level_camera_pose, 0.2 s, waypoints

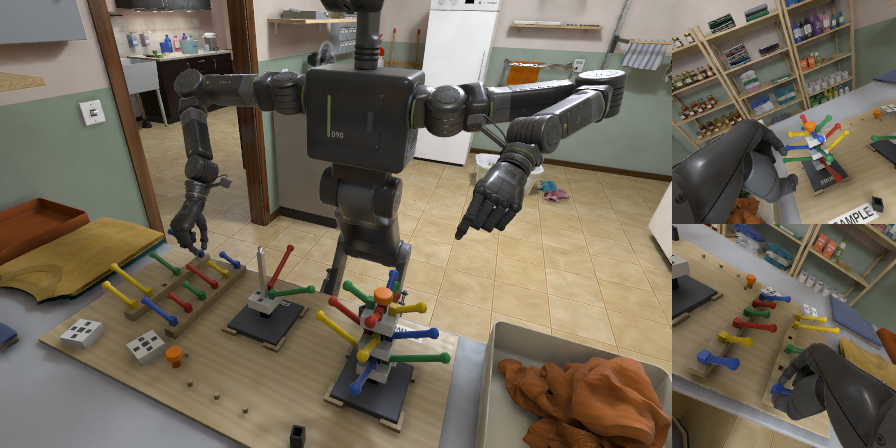R -374 585 850, 17 98 -7, -46 1 -89, 6, tips 15 31 125, 16 61 126, 6 44 75, -10 41 65, -21 39 59. L 233 332 557, -42 91 -9, 39 26 88, 18, tips 15 -24 124, 15 -69 125, 7 -43 74, -10 -40 66, -21 -39 59. Base. Camera 644, 1 50 86, 100 -2 0
R406646462517598493454501411006t500500500i500500500m500500500r500500500l500500500 L558583389458591491539526588018t500500500i500500500m500500500r500500500l500500500 B500500500

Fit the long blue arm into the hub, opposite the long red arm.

R406647462517598493454501411000t500505500i501494500l501500499 L558583389458591492539526588018
